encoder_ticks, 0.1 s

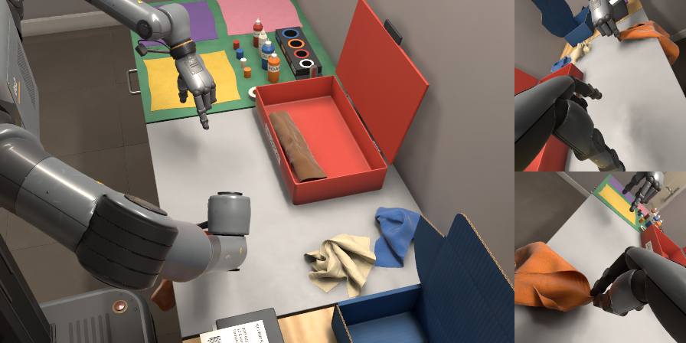R joints 81 73 -125 110 -24 15 83, 430 -143 46, 1 0 -100, 17 99 0, 0, tips 13 41 123, 24 49 124, 6 45 63, -14 43 56. L joints 22 82 -42 128 88 -43 -26, 454 203 102, 0 -1 -100, -38 92 -1, 71, tips 16 13 122, 29 -105 124, 6 -44 75, -13 -40 66. Torso joints 691. Base. Camera 300 -844 971, 20 67 -72, 96 -28 1
2966,2880,631,3295,1771,2224,2995,0,13,41,123,24,49,124,6,45,63,-14,43,56,2296,2982,1575,3499,3048,1561,1752,71,16,13,122,29,-105,124,6,-44,75,-13,-40,66,691,0,0,2048

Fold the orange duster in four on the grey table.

2966,2880,631,3295,1771,2224,2995,0,18,52,120,23,39,121,6,45,63,-13,43,56,2296,2982,1575,3499,3048,1561,1752,70,17,12,122,29,-104,124,6,-44,75,-13,-40,66,691,0,0,2048
